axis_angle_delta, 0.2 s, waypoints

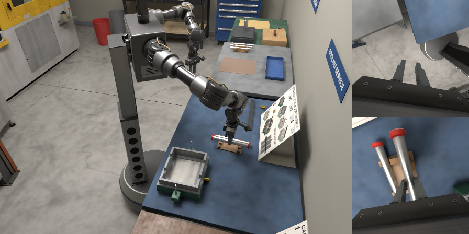R 406 -483 914, 0 0 -100, -58 -81 0, 21. L 402 215 982, 0 1 -100, -89 -45 0, 26. Base. Camera -134 -1474 1954, 18 77 -62, 97 -25 -3

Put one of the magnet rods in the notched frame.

right position: 0.0 0.0 0.2; rotation: 0.00 0.65 0.76 0.7; gripper: 0.0
left position: 0.0 0.0 0.0
base: 0.0 0.0 0.0
